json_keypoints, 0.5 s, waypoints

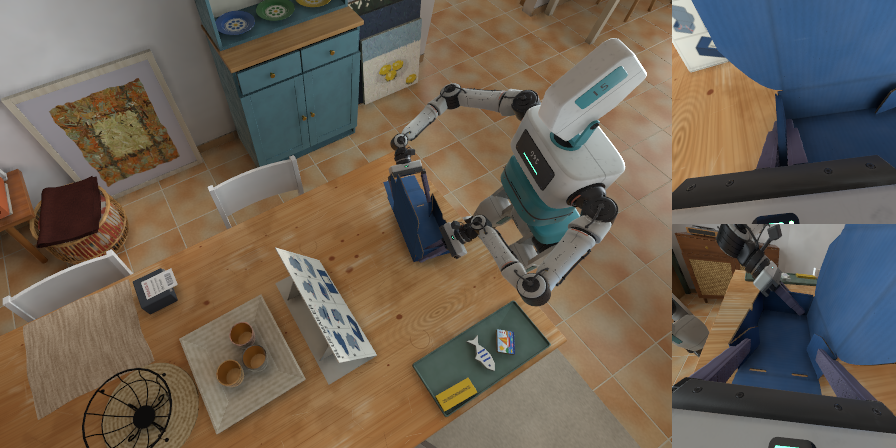R 480 -116 55, -2 89 -46, 100 2 0, 122. L 520 113 20, 78 3 -62, 3 -100 0, 9. Base. Camera 976 694 1429, -10 -49 -86, -97 22 -1
{"right": {"points": [482.7, -222.2, 110.5, 409.4, -117.6, 54.7, 551.1, -114.3, 55.0]}, "left": {"points": [426.5, 109.3, 94.7, 521.0, 97.9, 20.1, 520.0, 127.2, 20.1]}, "base": [0.0, 0.0, 0.000]}

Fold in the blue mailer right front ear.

{"right": {"points": [482.0, -209.0, 109.4, 407.4, -104.7, 53.5, 551.2, -100.8, 54.0]}, "left": {"points": [425.7, 107.9, 92.9, 521.2, 96.9, 19.6, 520.3, 124.6, 19.6]}, "base": [-0.1, 0.0, 0.000]}
